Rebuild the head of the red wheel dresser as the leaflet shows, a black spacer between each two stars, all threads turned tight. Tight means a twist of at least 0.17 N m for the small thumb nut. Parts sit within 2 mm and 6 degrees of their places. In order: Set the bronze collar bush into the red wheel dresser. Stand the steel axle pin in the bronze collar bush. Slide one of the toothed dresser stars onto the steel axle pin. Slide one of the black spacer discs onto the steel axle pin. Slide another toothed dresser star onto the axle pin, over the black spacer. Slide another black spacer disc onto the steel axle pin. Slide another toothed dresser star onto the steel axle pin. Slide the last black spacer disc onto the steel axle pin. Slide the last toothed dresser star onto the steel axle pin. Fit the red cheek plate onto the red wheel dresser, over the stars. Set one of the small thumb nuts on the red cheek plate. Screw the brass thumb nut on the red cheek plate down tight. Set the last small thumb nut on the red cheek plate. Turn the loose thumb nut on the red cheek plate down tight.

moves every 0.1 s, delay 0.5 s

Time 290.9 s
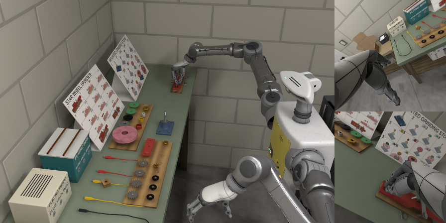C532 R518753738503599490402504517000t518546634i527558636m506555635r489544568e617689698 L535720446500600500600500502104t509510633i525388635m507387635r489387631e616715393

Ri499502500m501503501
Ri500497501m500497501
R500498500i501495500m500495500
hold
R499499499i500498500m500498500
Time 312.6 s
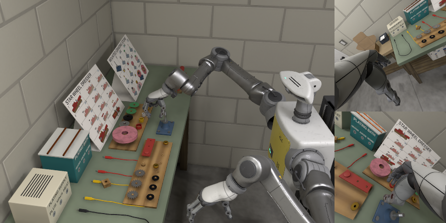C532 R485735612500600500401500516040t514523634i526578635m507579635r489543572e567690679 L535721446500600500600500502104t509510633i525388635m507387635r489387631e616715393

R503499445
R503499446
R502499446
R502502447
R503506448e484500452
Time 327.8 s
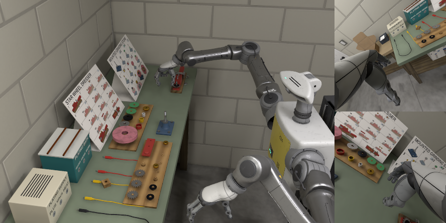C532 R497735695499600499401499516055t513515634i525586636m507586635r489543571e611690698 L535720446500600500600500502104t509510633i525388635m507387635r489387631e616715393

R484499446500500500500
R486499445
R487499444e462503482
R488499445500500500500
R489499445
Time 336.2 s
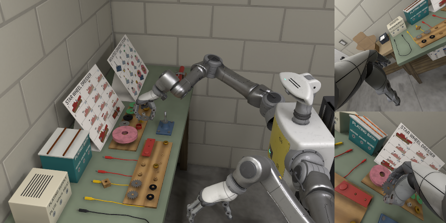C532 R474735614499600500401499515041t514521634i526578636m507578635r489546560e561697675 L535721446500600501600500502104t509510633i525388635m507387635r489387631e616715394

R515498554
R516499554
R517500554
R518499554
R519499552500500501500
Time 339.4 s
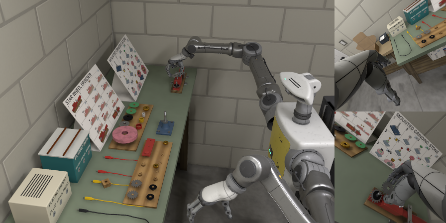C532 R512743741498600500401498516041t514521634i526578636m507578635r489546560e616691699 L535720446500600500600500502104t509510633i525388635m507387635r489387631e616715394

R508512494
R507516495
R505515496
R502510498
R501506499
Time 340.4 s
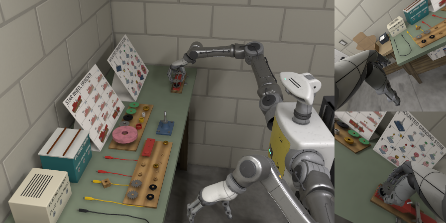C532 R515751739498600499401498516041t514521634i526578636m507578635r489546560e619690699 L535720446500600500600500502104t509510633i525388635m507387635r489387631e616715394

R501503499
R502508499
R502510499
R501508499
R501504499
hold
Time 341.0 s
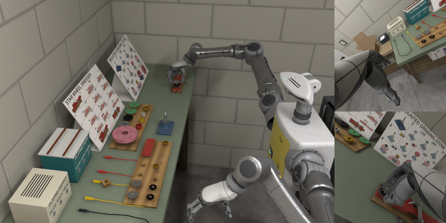C532 R515752739498600499401498516041t514521634i526578636m507578635r489546560e619691699 L535720446500600500600500502104t509510633i525388635m507387635r489387631e616715394

hold
hold
Rt501506499i499496499m500498499
Rt500501500i500499500m500499500
Rt500499500i500501500m500501500
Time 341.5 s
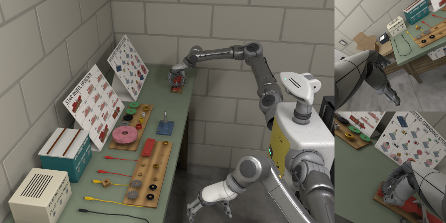C532 R515757738498600499401498516041t514521634i526578636m507578635r489546560e618691699 L535720446500600500600500502104t509510633i525388635m507387635r489387631e616715394

hold
Rt500499500i500501500m500501500
Ri500501500m500502500
Rt499495500i500505500m500505500r500500501
Ri500507500m500506500r500498505
Rt500497500i500505500r500499506
Rr500499506
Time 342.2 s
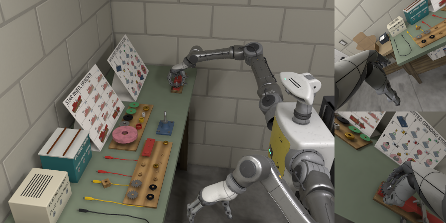C532 R515757738498600499401498516044t513520634i526579636m507579635r489546560e619691699 L535720446500600500600500502104t509510633i525388635m507387635r489387631e616715394

Rt500501500r500499506
Rr500499505
hold
hold
R501488499r500500501
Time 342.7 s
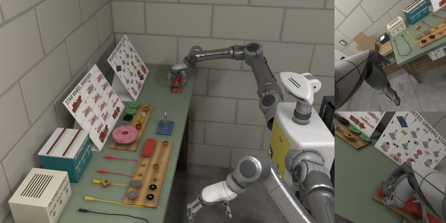C532 R515757738498600499401498516054t513515634i526586636m507585635r489545564e619691699 L535720446500600500600500502104t509510633i525388635m507387635r489387631e616715394

R501475499t500502500i500497500m500498500
R501463497t501505500i500494500m500495500
R500458491
R494462477t501505500i500495499m500495500
R489472462i500496499m500498499
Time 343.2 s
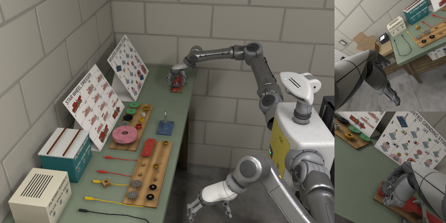C532 R515757738498600499401498516054t513516634i526586636m507586635r489544571e619691699 L535720446500600500600500502104t509510633i525388635m507387635r489387631e616715394

R486483452t500507499i499495499m500496499r500500498
R484492448500501500500t500501500i499500500m500499500r500499500
R483497447i500501500
R483499447r500500501
R483499447500500499500
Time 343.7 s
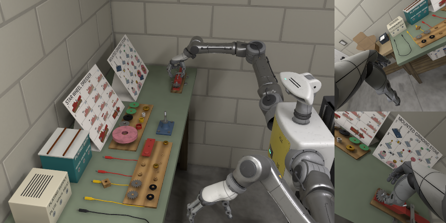C532 R514740734498600499401498516043t514521634i526580636m507581635r489544571e621688698 L535720446500600500600500502104t509510633i525388635m507387635r489387631e616715394

R482500446i500501500
R482499447500501500500
R483499447
R484499447e471508498
R484500447499500500500
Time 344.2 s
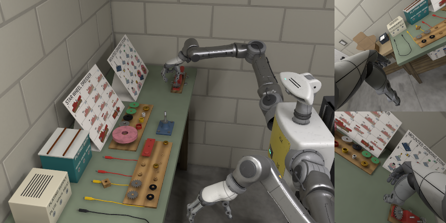C532 R505735707498600500401498517039t514523634i525578635m507578635r489543571e620688698 L535720446500600500600500502104t509510633i525388635m507387635r489387631e616715394

R485499446
R487500446
R488499446500501500500
R488499446
R489499446e459506484
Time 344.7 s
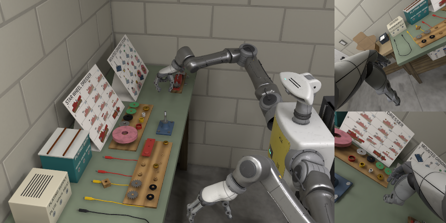C532 R496735678499600501402499518040t514523634i526579635m507578635r489544571e607693698 L535720446500600500600500502104t509510633i525388635m507387635r489387631e616715394

R491499445500500499500
R493499445
R493499445500501500500
R494499445
R495499445e462503472
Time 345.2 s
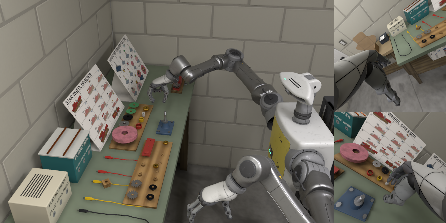C532 R488735649499600500402499520040t514523634i526579635m507578635r489544571e588699693 L535720446500600500600500502104t509510633i525388635m507387635r489387631e616715394

R497500445e463500468
R498499445
R499499445499501500500
R500499445
R501499445
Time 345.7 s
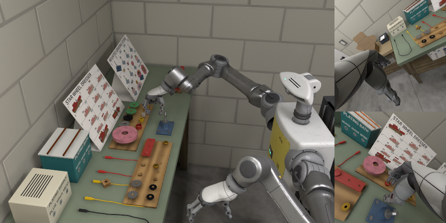C532 R484735619500600500402500521040t514523634i526579635m507578635r489544571e567701681 L535721446500600500600500502104t509510633i525388635m507387635r489387631e616715394

R502500445e472497456
R502500445500501501500
R502499446
R503499446
R503499446500500500500
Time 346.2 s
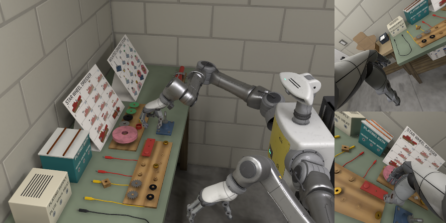C532 R483735589500600500402500522040t514523634i526579635m507578635r489544571e548702663 L535721446500600500600500502104t509510633i525388635m507387635r489387631e616715394

R503499446e486496450
R503500446e489496449
R503504447499501501500e491501448
R502510451e494504453
R502523463
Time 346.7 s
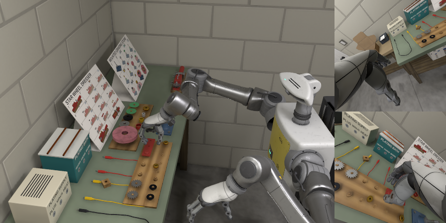C532 R484735556500600500403500523040t514523634i526579635m507578635r489544571e533700632 L535721446500600500600500502104t509510633i525388635m507387635r489387631e616715394

R502532475
R501532488
R501524497
R501513501
hold
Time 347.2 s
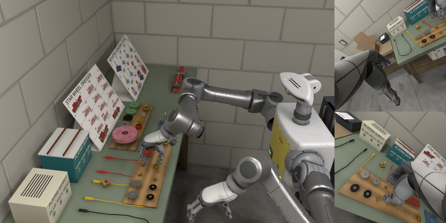C532 R485738530500600501403500524040t514523634i526579635m507578635r489544571e530700611 L535721446500600500600500502104t509510633i525388635m507387635r489387631e616715394

R502500501500500500500
hold
R501500501
R502507501500500501500
R503516502500500502500
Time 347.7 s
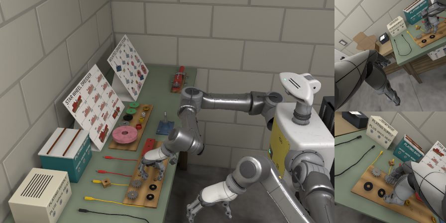C532 R485751523500600500403500524040t514523634i526579635m507578635r489544571e529708604 L535721446500600500600500502104t509510633i525388635m507387635r489387631e616715394

R503521502500500502500
R502522501500500502500
R502519501e500508497
R501513501e500504499
R501506502500500500500e500503499
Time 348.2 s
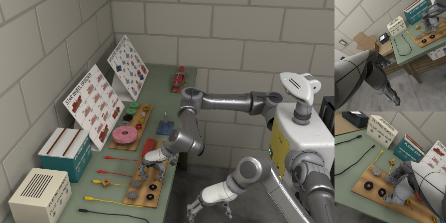C532 R485753523499600500403499524040t514523634i526579635m507578635r489544571e529709604 L535721446500600501600500502104t509510633i525388635m507387635r489387631e616715394

Re500502499
hold
hold
hold
hold
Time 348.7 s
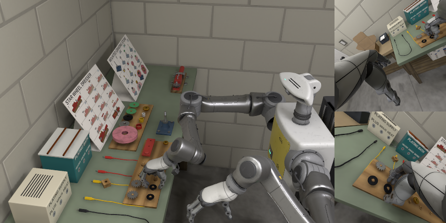C532 R486763523497600501403497524040t514523634i526579635m507578635r489544571e528714605 L535721446500600501600500502104t509510633i525388635m507387635r489387631e616715394

R501499502
R501499503
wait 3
Rt501504500i500498500m500497500
Rt501505500i500496500m500495500
Rt501505500
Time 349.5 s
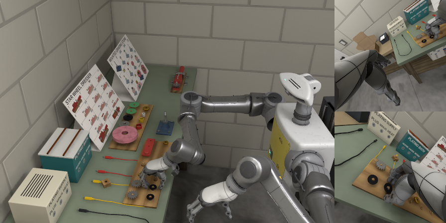C532 R486764523497600501403497524040t514523634i526579635m507578635r489544571e528714606 L535721446500600501600500502104t509510633i525388635m507387635r489387631e616715394

Rt501504500i500496500m500495500
Rt501504500i500496500m500495500
Rt501504500i500496500m500495500
Rt500499500i500499500m500498500
Rt500504499m500499499
Rt501509497i499498499m499497498r500500497
Rt501510498
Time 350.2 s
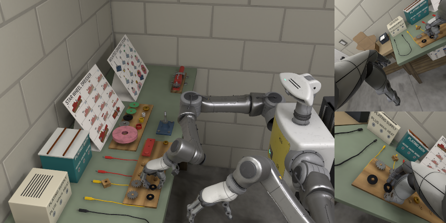C532 R486764523497600501403497524030t515528634i525575635m507573635r489544571e528714606 L535721446500600501600500502104t509510633i525388635m507387635r489387631e616715394

Rt501508498i499496499r500500497
Rt500507499i500495499m500497499r500500497
Rt500506498r500500497
Rt500507498r500500497
Rt500507498r500501497
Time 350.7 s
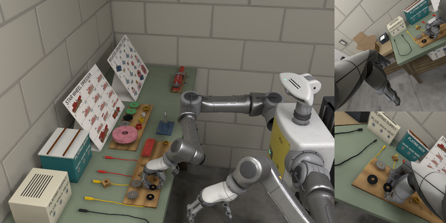C532 R486764523497600501403497524026t515530634i526573635m507570635r489544571e528714606 L535721446500600501600500502104t509510633i525388635m507387635r489387631e616715394

R501494501t500507499r500501497
R502485502t500507499i499495499r500501497
R502475506t500507499r500501497e500484503
R503466513t500507498e501479509
R504459521t500507498r500501499e502477516
